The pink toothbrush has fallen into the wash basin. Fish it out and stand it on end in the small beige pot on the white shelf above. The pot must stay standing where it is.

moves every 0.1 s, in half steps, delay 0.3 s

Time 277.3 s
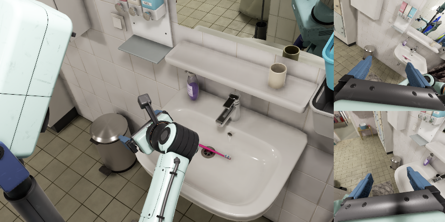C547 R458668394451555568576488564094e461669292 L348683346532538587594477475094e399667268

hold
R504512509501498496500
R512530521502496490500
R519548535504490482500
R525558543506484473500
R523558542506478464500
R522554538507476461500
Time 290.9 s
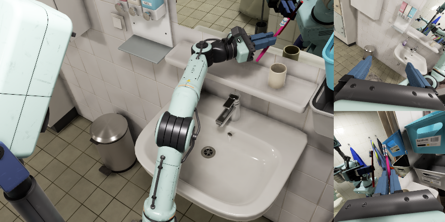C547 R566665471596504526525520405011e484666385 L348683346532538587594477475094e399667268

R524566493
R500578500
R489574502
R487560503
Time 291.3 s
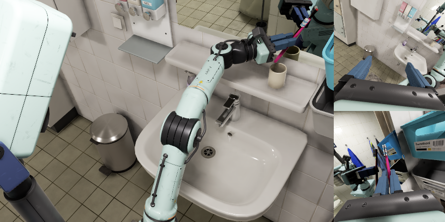C547 R578668468596504526525520405011e487667386 L349683346532538587594477475094e399667268

R489546502
R492534500
R494528501
R496518501
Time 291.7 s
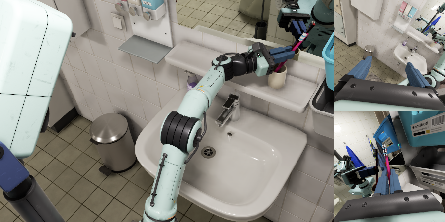C547 R576680468596504526525520405011e486667387 L348683346532538587594477475094e399667268

hold
hold
hold
R500500500500500500531
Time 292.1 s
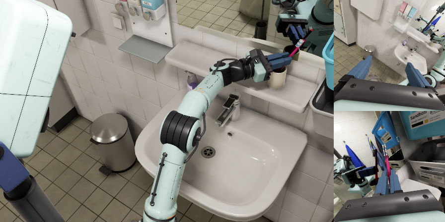C547 R575685468596504526525520405011e486668387 L348683346532538587594477475094e399667268

hold
hold
hold
R498500500
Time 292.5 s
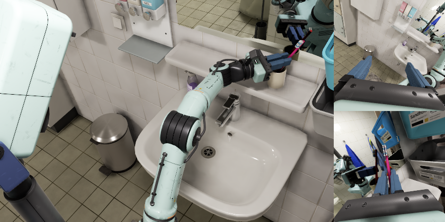C547 R575685468596504526525520405042e486668387 L348683346532538587594477475094e399667268

R483498494
R465496490
R439492480
R420490472500500500515
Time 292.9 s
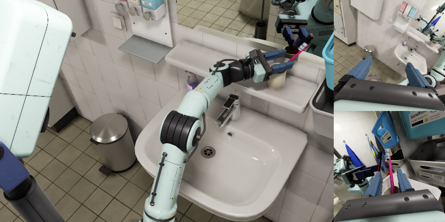C547 R575685468596504526525520405042e486667387 L348683346532538587594477475094e399667268

R408484465
R404480460500502500528
R407476456
R413474458498502500519
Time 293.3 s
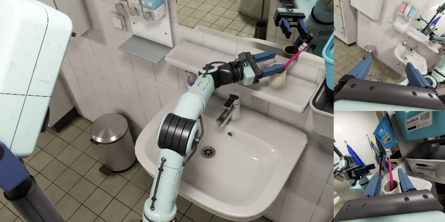C547 R563683464596504527525520405057e484662379 L348683346532538587594477475094e399667268

R428476463
R447482472500500500500
R471490483
R488496491
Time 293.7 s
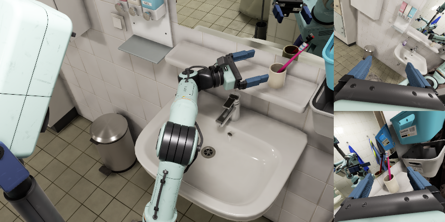C547 R547679456596504526525520405094e485658369 L348683346532538587594477475094e399667268

R497498497
hold
hold
hold
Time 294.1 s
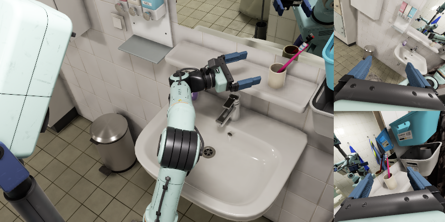C547 R544678454596504526525520405094e485657366 L348683346532538587594477475094e399667268

hold
hold
hold
hold
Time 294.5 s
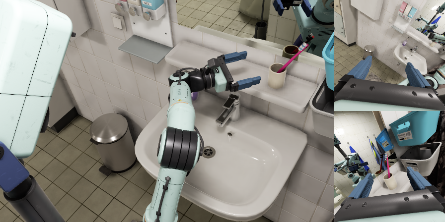C547 R544678454596504526525520405094e485657366 L348683346532538587594477475094e399667268

hold
hold
hold
hold
